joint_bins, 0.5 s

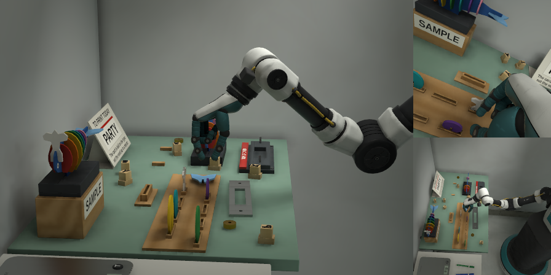R joints 39 22 98 16 -92 32, 600 -362 900, 11 20 -97, 89 -46 1, 4, tips 15 33 124, 15 61 126, 7 43 74, -10 40 66, -21 39 60. Torso joints 258. Base. Camera 1030 1003 1326, -29 -92 -26, -95 30 0

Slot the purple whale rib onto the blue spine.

126 126 126 135 134 119 10 128 128 128 128 128 128 128 128 128 128 128 128 128 128 128 128 128 128 128
